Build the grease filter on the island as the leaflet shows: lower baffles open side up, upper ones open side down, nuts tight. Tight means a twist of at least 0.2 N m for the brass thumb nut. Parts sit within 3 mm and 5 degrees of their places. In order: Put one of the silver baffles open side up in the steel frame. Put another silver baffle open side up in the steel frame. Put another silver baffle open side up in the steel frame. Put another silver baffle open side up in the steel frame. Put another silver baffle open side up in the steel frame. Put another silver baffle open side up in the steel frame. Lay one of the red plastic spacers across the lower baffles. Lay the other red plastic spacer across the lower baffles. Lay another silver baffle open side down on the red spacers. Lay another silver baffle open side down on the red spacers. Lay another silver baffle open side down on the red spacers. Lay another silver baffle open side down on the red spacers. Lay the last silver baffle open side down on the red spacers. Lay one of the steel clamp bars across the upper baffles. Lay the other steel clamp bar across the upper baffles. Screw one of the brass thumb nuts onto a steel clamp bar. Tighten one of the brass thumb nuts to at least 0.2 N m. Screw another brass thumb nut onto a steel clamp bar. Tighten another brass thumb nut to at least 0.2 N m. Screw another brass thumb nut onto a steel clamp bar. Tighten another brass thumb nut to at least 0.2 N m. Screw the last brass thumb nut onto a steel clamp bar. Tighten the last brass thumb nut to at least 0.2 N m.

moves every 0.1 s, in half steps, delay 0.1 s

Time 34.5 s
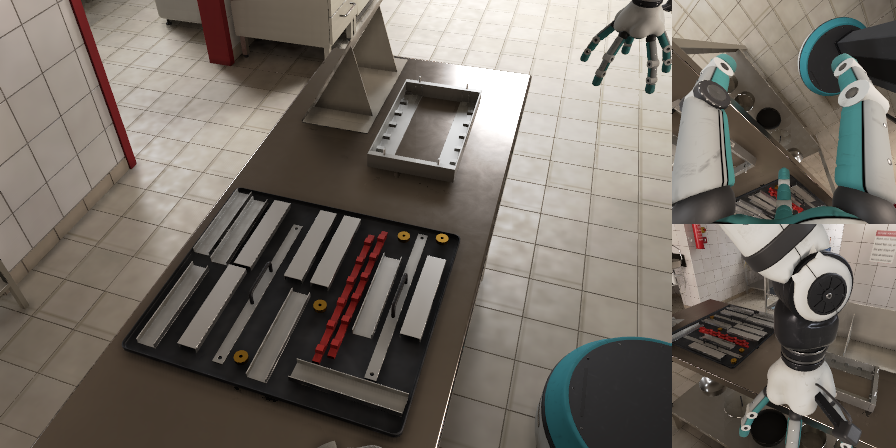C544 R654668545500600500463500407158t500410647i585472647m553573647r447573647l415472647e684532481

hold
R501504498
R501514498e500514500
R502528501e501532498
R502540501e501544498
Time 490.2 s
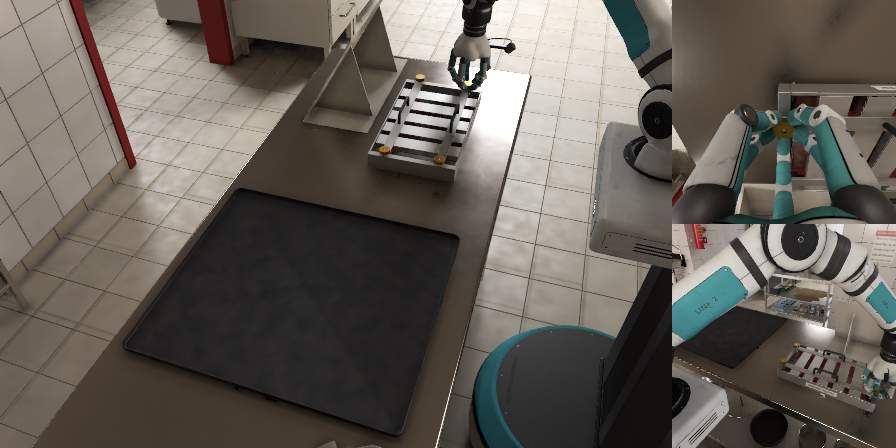C544 R583714614500600500402500482020t500482646i518494646m511515646r489514646l483495646e618596535

R500496496500606500500
R502496496500608500500
R502496496500608500500
R499496497500606500500
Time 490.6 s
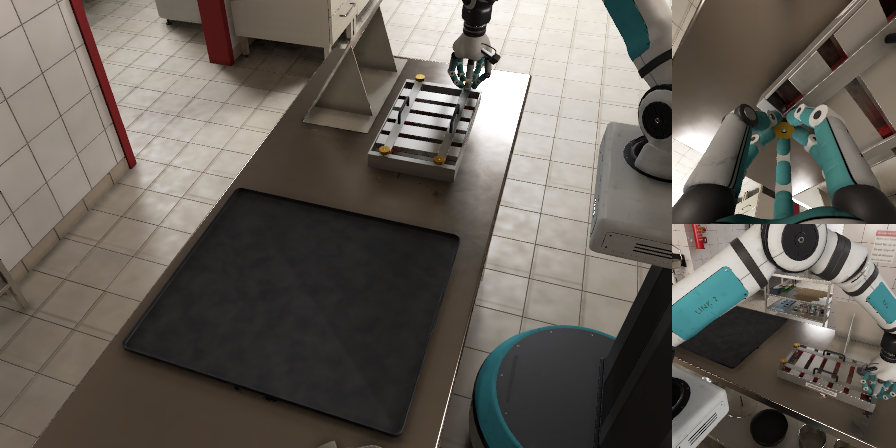C544 R583715614500600500424500566020t500482646i518494646m511515646r489514646l483495646e618596535

R499496497500606500500
R499496497502606501500
R499496497502606501500
R499496497500608500500
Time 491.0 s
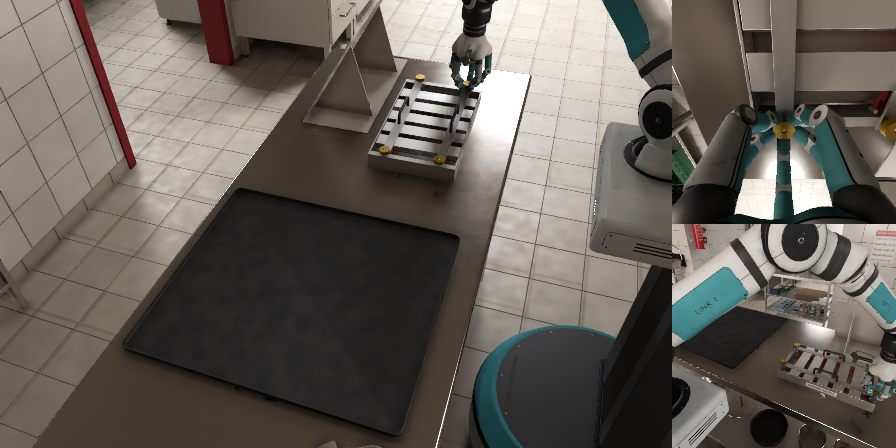C544 R583715614500600500493500600020t500482646i518494646m511515646r489514646l483495646e618596535

R501496498500608500500
R501496498502606501500
R499496497502606501500
R499496497500606500500
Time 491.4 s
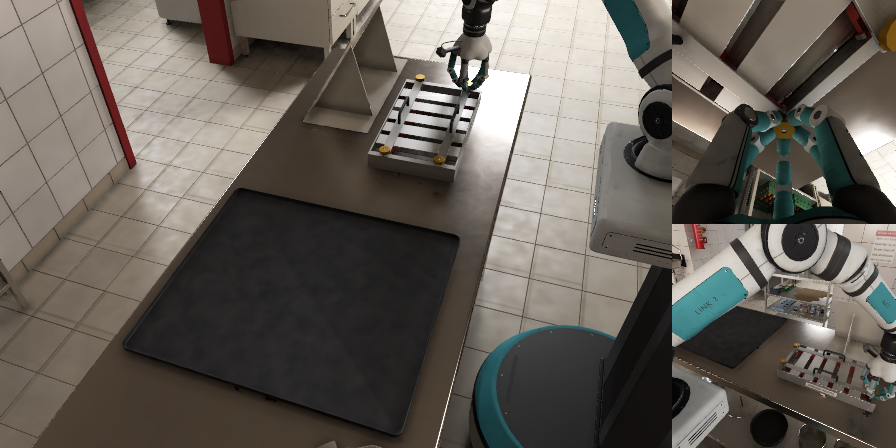C544 R583715614500600500559500581020t500482646i518494646m511515646r489514646l483495646e618596535

R501496498500606500500i486506492m491491493r510489492l514502492
R501496498502608501500
R501496498502608501500
R501494498500606500500
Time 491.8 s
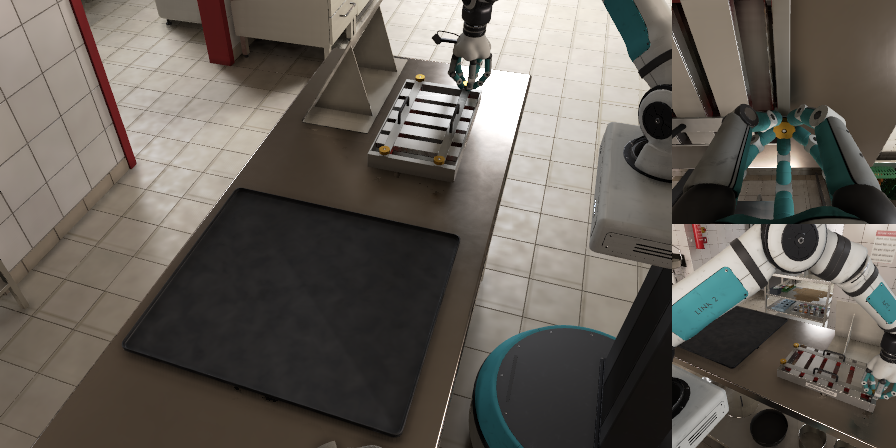C544 R583715614500600500599500514020t500482646i518495646m510515646r489515646l483495646e618596535

R501494498500606500500t500507496i490503494m494493495r507492494l510501495
R501496498500606500500t500502499i497501499m498498499r502498499l503500499
R501496498500592500500t500499500i501500500m500501500r500501500l499500500
R502496496500520500500
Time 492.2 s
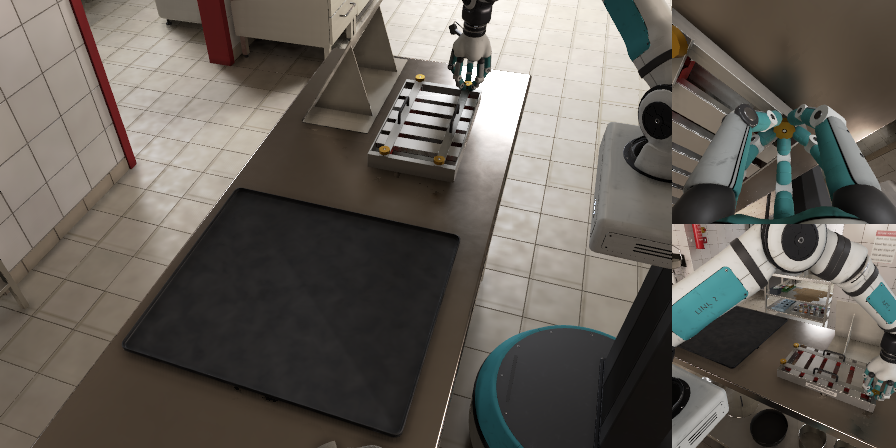C544 R583715614500600500574500433022t500482646i519495646m511516646r489515646l482495646e618596535

R502496496500440500500t500499500i501500500m500501500r500500499
R502496496500400500500m501500499r500500499l499499499
R501498498500392500500t500498500i502499500m502502500r499502500l497499500
R501498498502394501500t500497500
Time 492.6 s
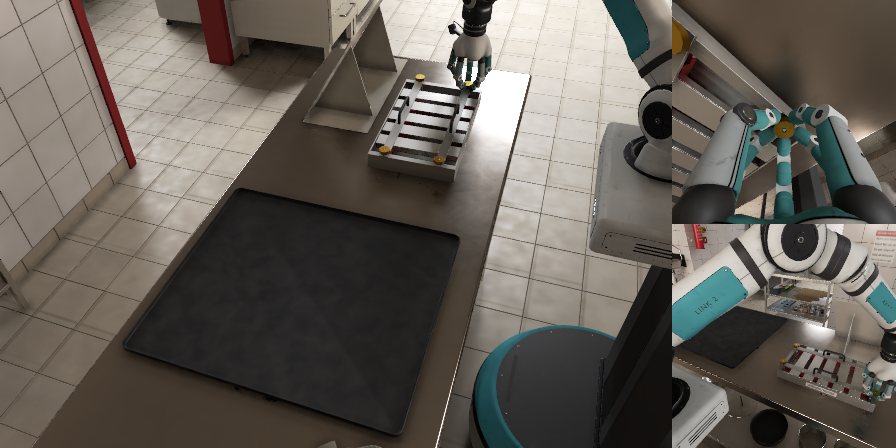C544 R583714614500600500595500469025t500480646i520495647m512518646r488516646l481494646e618596535

R502498496502394501500t500498500r499502500
R502498496500394500500
R501498498500394500500t500499500
R501498498500394500500i501499500m501500500l499499500
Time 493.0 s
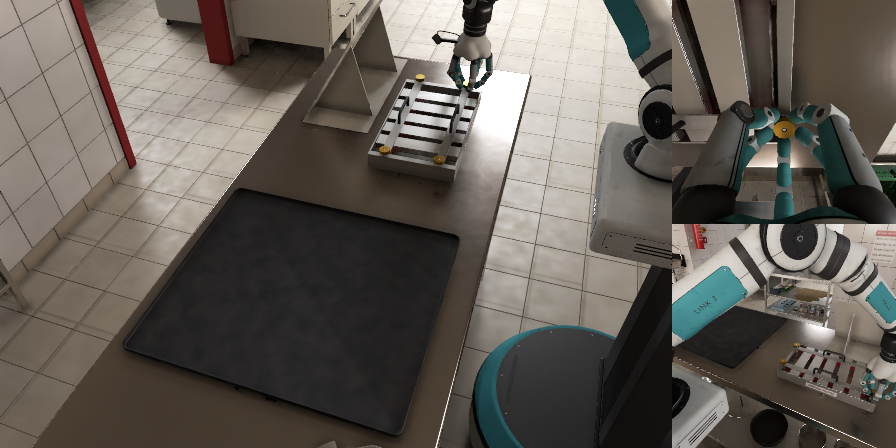C544 R583714614500600500589500546029t500477646i522494647m513519646r487518646l478494646e618596535

R501498498500394500500r499501501
R501498498500392500500
R501498498500392500500i500499500
R502496496500394500500
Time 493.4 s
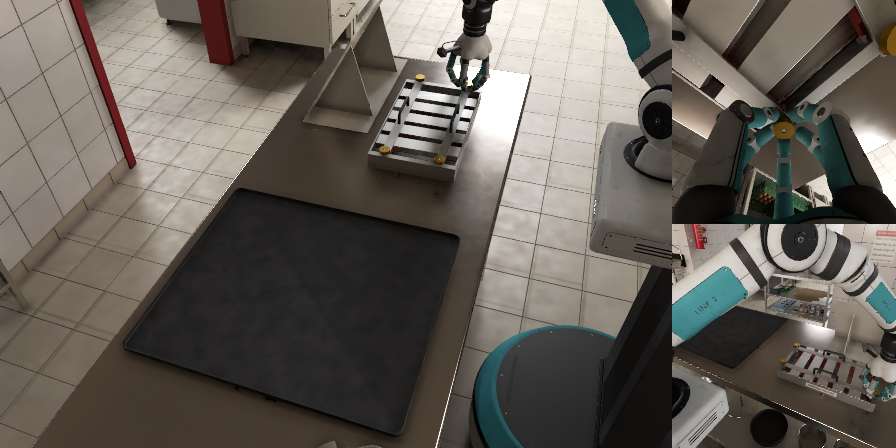C544 R583714614500600500529500596031t500477647i523493647m514519646r486519647l478493646e618596535

R502496496500394500500m500501500
R501498498500394500500
R501498498500394500500
R501498498500394500500
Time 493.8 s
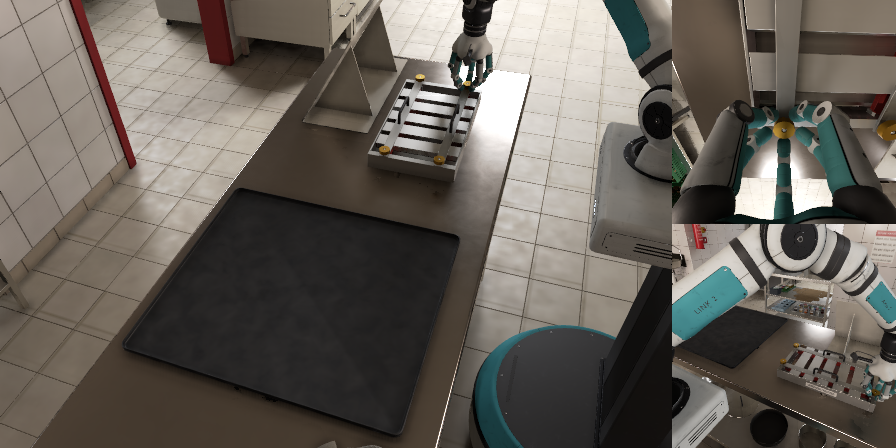C544 R583714614500600500452500588031t500477647i523493647m514519646r486519647l478493646e618596535

R501498498500394500500
R501498498500394500500
R502496496500394500500
R502496496500392500500
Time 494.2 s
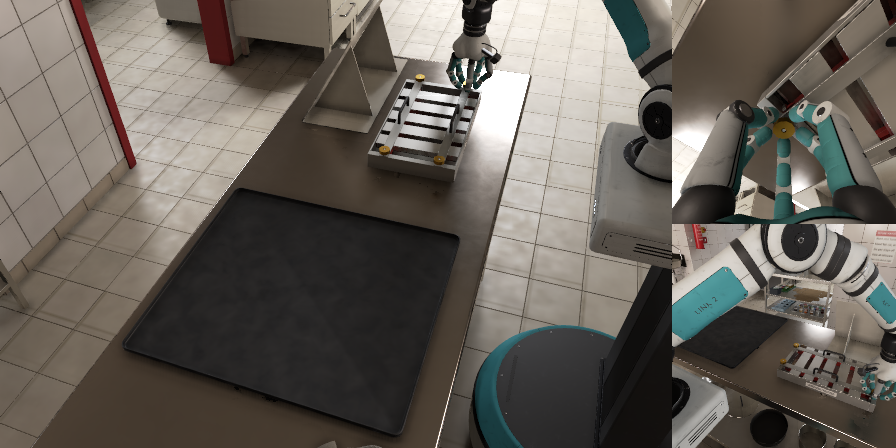C544 R583714614500600500404500528032t500477647i523493647m514520646r486519647l478493646e618596535

R501498498500392500500
R499498497502394501500
R499498497502394501500
R502496496500394500500
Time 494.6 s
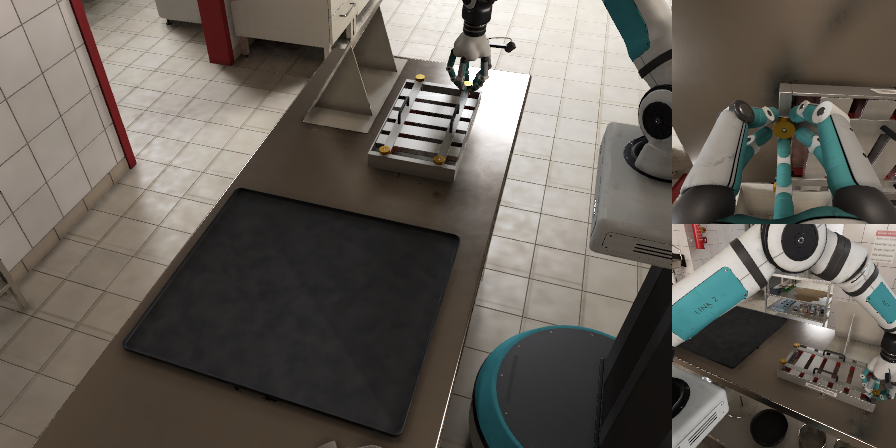C544 R583714614500600500413500451032t500477647i523493647m514520646r486519647l478493646e618596535

R501498498500394500500
R501498498500394500500r501499500
R501498498500394500500t500504500i496501500m498497500r503496500l503501500
R502498496500394500500t500505500i495502500m498496500l504501500
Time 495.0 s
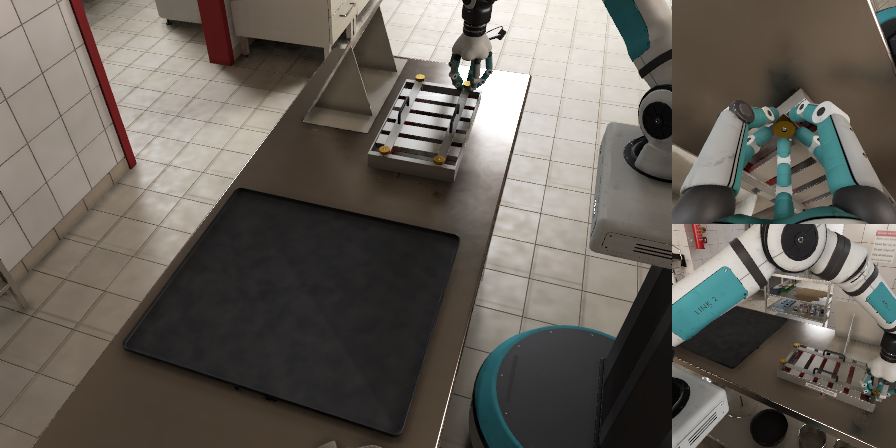C544 R583714614500600500474500403031t500477647i523493647m514520646r486519647l478493646e618596535

R502498496502420501500t500505500r503496500
R501496498502464501500i495502500m498496500r503496500l504501500
R501496498500492500500t500500499i500500499m497496500r501499499l504502500
Rt500505497i494502496m497496497r505494496l505502497
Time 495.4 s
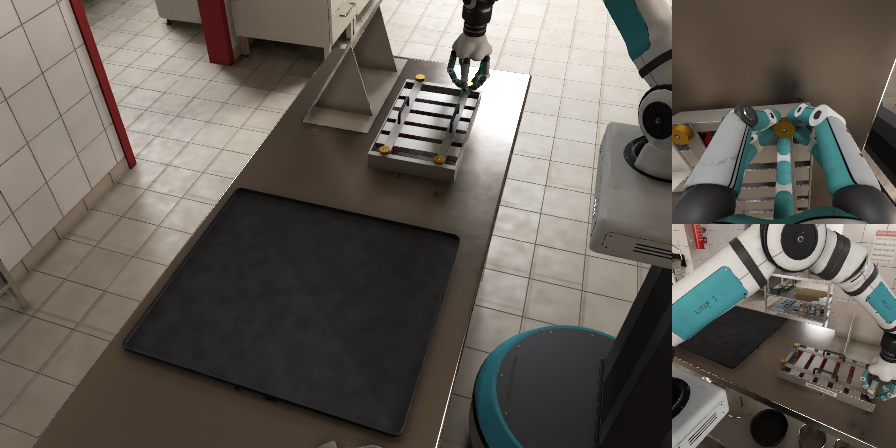C544 R583714614500600500519500402024t500480647i519494648m512516647r488516648l481494647e618596535

Rt500509495i488503493m494492494r508490492l510503494
R501498498500528500500t500511495i486504493m493490493r509488492l511504493
R501496498500568500500t500508496i489503495m495492495r507491494l508503495
R502496496500596500500l507502496
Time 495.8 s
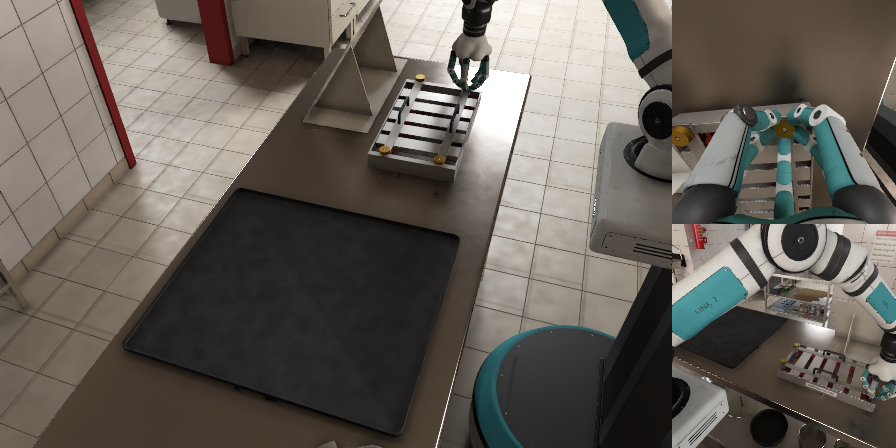C544 R583715614500600500505500400022t500481646i518494646m511515646r490515646l483495645e618596535

R502496496502604501500i490504495m494492495r506489494l508501496
R502496496500604500500t500510495i488506493m492491493r507487492l511502494
R501496498500604500500t500511495i486507493m491490493r508486492l513502494
R501496498500604500500l513502493
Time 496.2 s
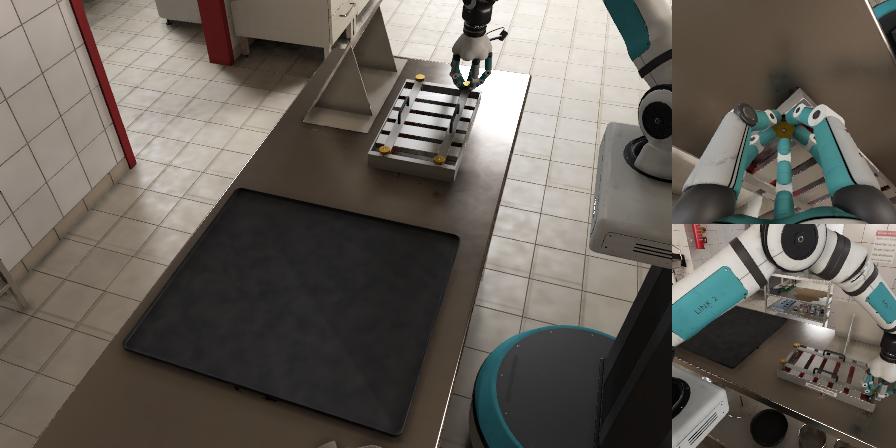C544 R583715614500600500435500424021t500481646i517494646m511514645r489515646l483495645e618596535

R501496498500604500500
R501496498500604500500i487506492r509486491
R499496497500604500500
R499496497500604500500
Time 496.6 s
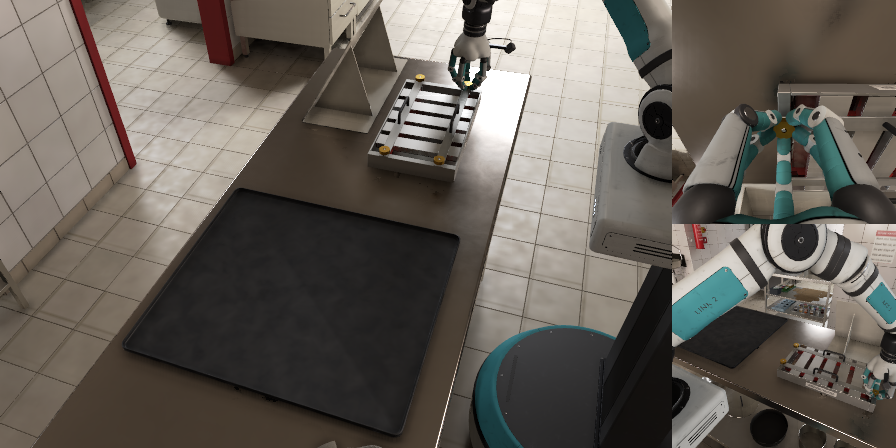C544 R583715614500600500400500492021t500481646i517494646m510515646r489515647l483494646e618596535

R501496498500604500500
R501496498500604500500
R501496498502604501500
R501496498502604501500
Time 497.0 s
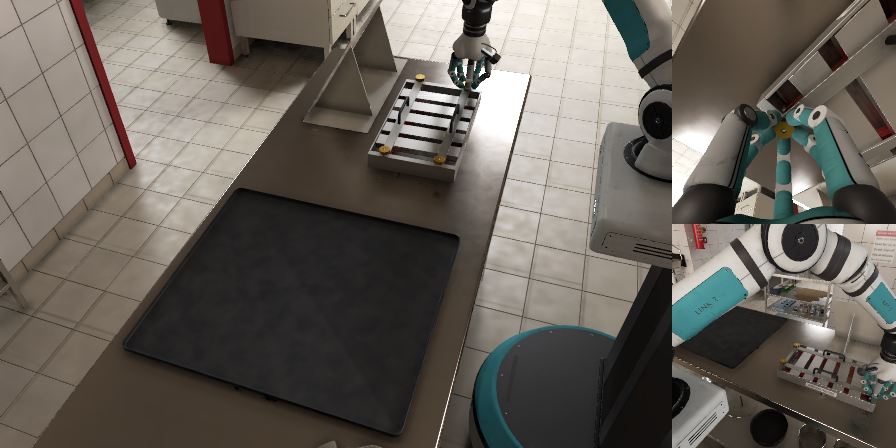C544 R583715614500600500423500564021t500481646i517494646m510515645r489515646l483494646e618596535

R501496498500604500500
R501496498500602500500
R501496498500570500500
hold
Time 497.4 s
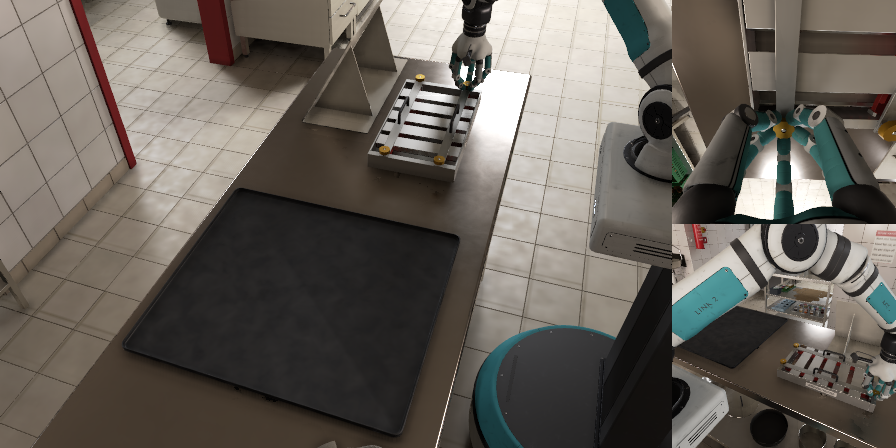C544 R583715614500600500486500599021t500481646i517494646m511515645r489515647l483495646e618596535

R502496496502506501500
hold
R499496497500500500500
hold
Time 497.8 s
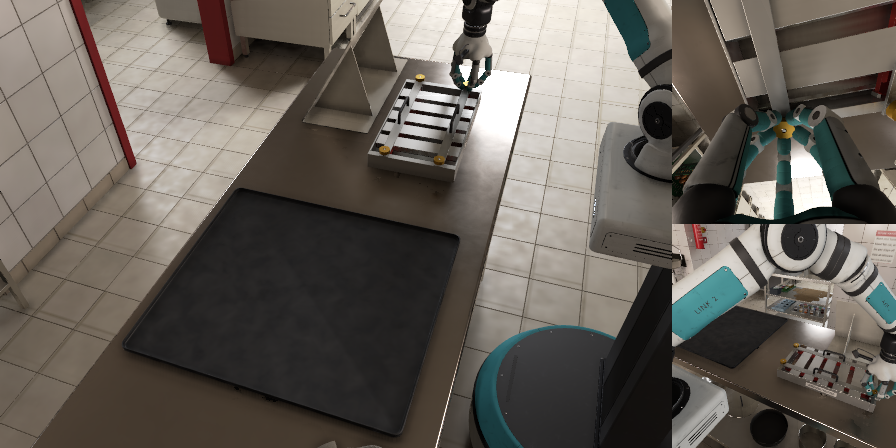C544 R583715614500600500492500600021t500482646i517494646m511515646r489515647l483495646e618596535

hold
R501496498500518500500
R501496498500536500500t500515492i481509488m488485489r512480486l519503489
R501496498502542501500t500517490i479510486m487482487r514478484l522504487
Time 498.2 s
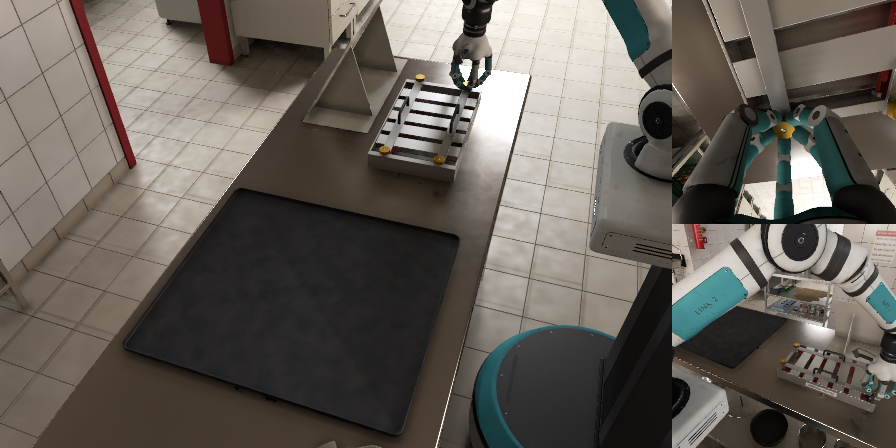C544 R583715614500600500501500600021t500482646i517494646m511514645r489515646l483495646e618596535

R501496498502542501500i478511485m486482486r514477483l522504486
R499496497500542500500t500517489
R499494497500542500500t500517490m486483486
R499494497500542500500i479512485l522502486
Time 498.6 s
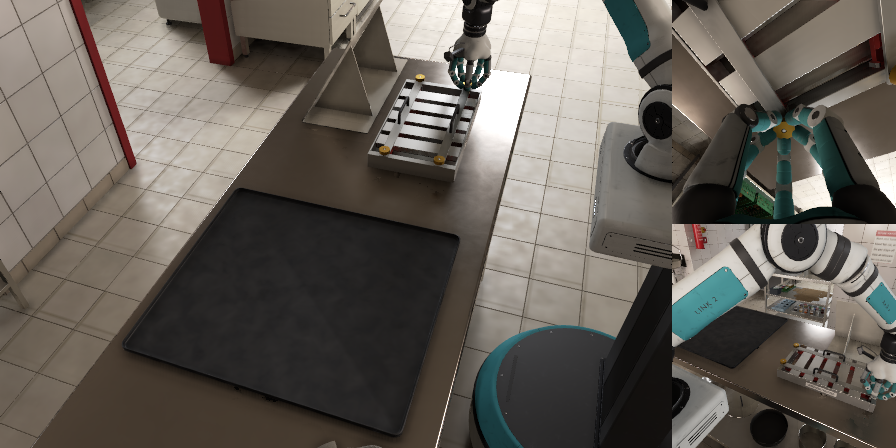C544 R583715614500600500531500595020t500482646i516493646m511514645r489515646l483496645e618596535

R501494498500542500500
R501494498502544501500i479514485m484484486l523499486
R501494498502544501500
R499494497500542500500i480516485m482485486r513478484l523498487
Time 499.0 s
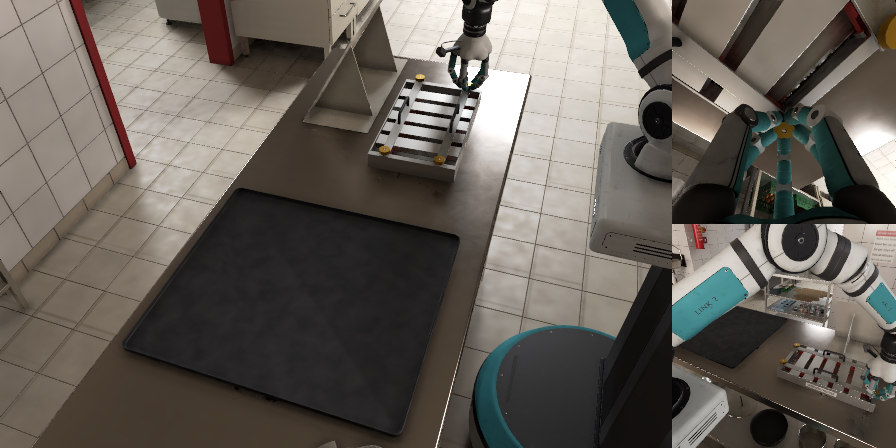C544 R583715614500600500559500581019t500483646i516492646m512513645r490514646l483497645e618596535

R499494497500540500500
R501494498500532500500
R501494498500522500500i480518485m481486486l524496487
R501494498500516500500
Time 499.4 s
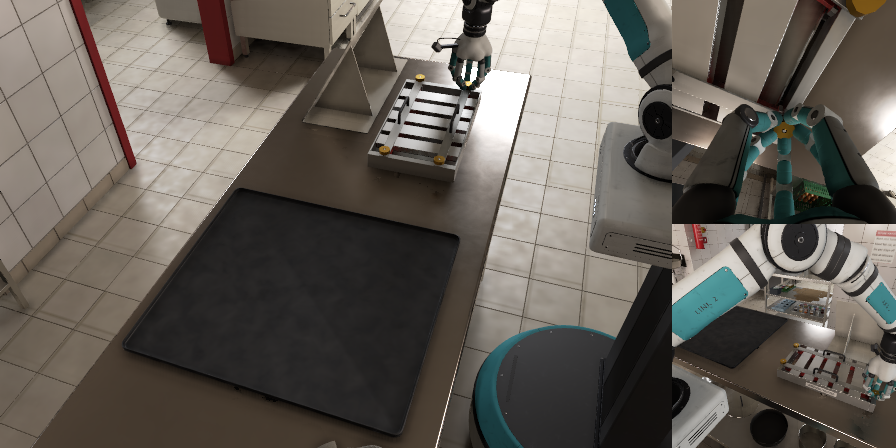C544 R583715614500600500577500563019t500483646i516491646m513513645r490515646l483497645e618596535

R501498498500494500500i481519484r512477483l524494486
hold
Ri481520484m480487486l524494486
hold
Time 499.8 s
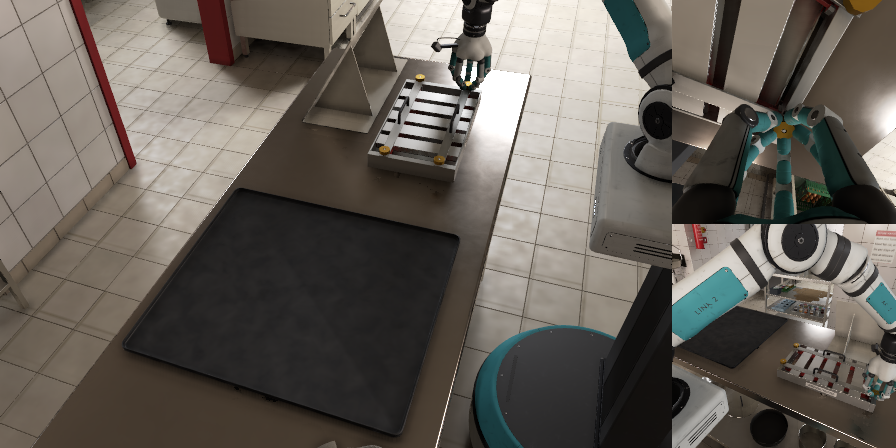C544 R583715614500600500576500565019t500483646i516492646m512513645r489514646l483496645e618596536

hold
Rt500508496i489508493m490492494r507488493l512500494
Rt500499500i499500500m500499500r501500500l500501500
Ri501500500m501500500r500501500l499500500
R502498496m500501500
Rt500500499i501501499r500500499l500499499
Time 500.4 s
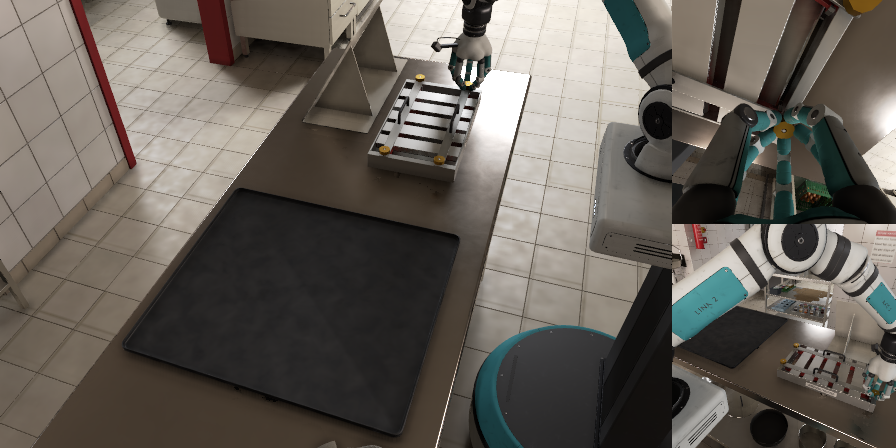C544 R583715614500600500576500565023t500481646i518491646m514514646r488516647l481496646e618596535

Rt500499499i501501499m500501499r499500499
Rt500496499i504500499m501503499r498502499l497498499
Rt500497500i504500500m501503499r497502500l497498500
Rr498502500
Rt500499501i502500501m500502501l499499501
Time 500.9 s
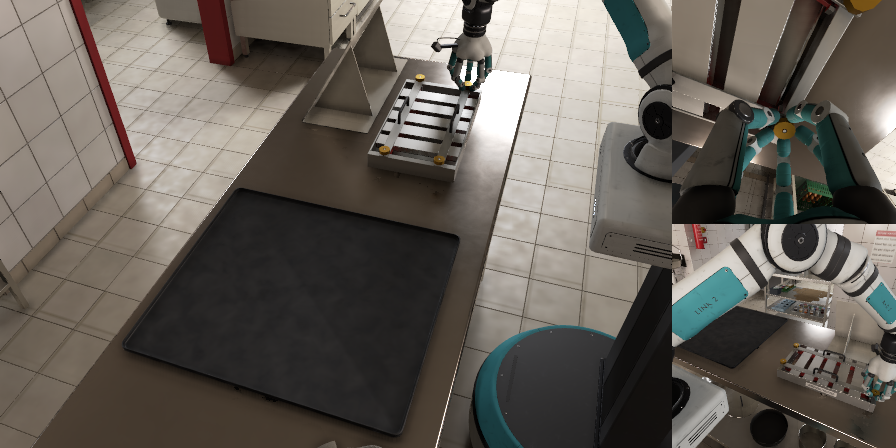C544 R583715614500600500576500564030t500477645i522491646m515517645r486518646l478494645e618596535

Rt500499501i501501501r500501500l499499501
Rt500499501i501501501m500502501l499499501
Rr500501501l499499501
Rt500499500i501501500
hold
Rl500499500
hold
R501500498
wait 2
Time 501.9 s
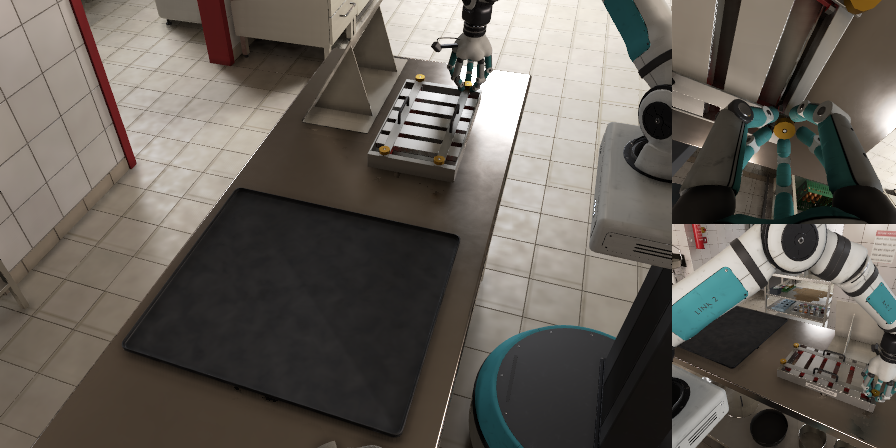C544 R583715614500600499576500564033t500476646i523492647m515519646r486519647l477492647e618597536

hold
R502490496
R502478496t500498500i502500500m501502500r499502499l498499500
R501460498t500494500i505498500m503505500r497505499l495498500
R501446498t500491500i508497500m505507500r495507500l492497500
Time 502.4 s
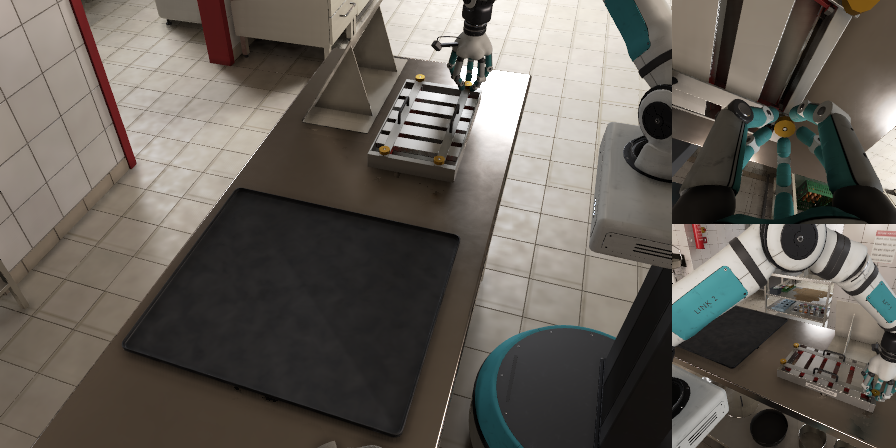C544 R583712613500600500576500564034t500475646i524492647m515520646r485520646l476492647e618594534

R501434498t500489500i510497500m506509500r493509500l489497500
R502428496t500489500i511497500m507510500r493510500l488497500
R501426498r495507500
R501426498i505498500
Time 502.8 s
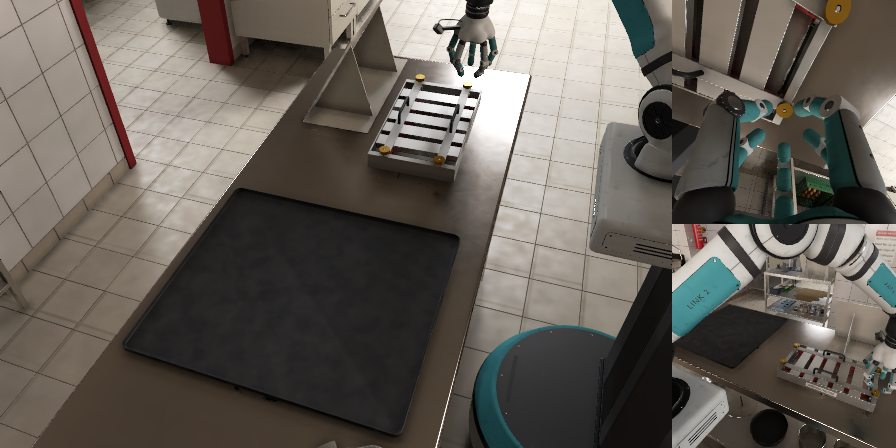C544 R583698613500600500576500564059t500462646i535489646m522530646r478530646l465489647e620588530

R501432498l498499500
R502440496
R502456496
R501470498
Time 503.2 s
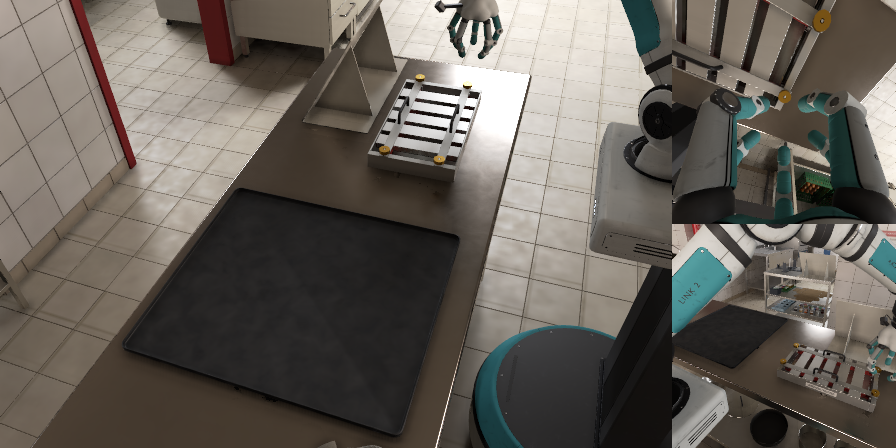C544 R583685613500600500576500564065t500460646i538487647m524533646r476532646l461488647e622584526

hold
R501496498
hold
hold
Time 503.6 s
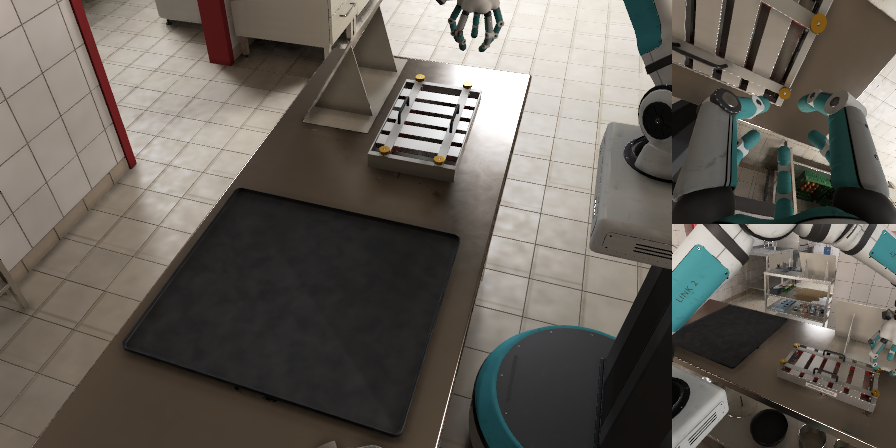C544 R583682613500600500576500564065t500460646i538487647m524533646r476532646l461488647e622584526

hold
hold
hold
hold
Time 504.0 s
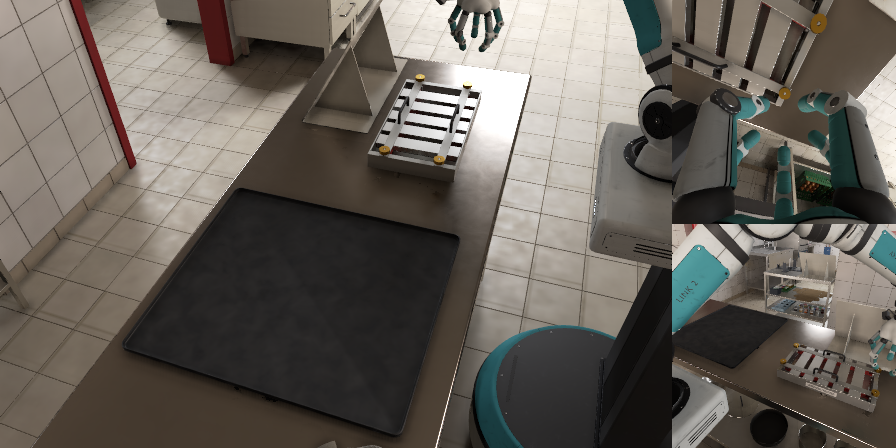C544 R583682613500600500576500564065t500460646i538487647m524533646r476532646l461488647e622584526

hold
hold
hold
hold
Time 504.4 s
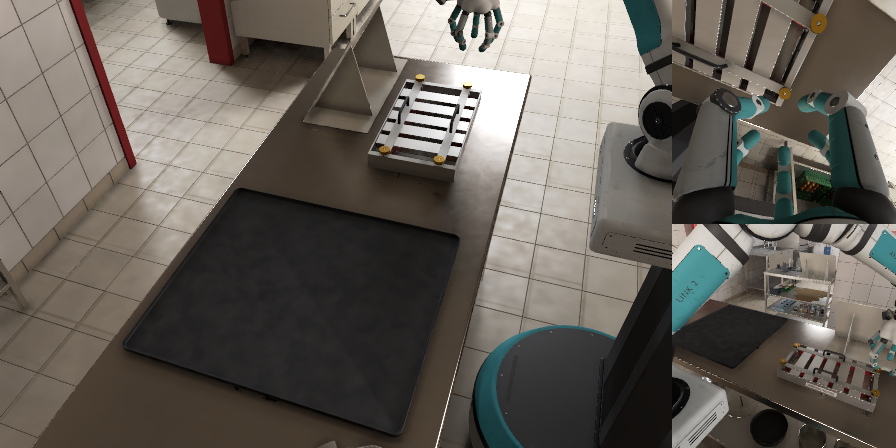C544 R583682613500600500576500564065t500460646i538487647m524533646r476532646l461488647e622584526

done
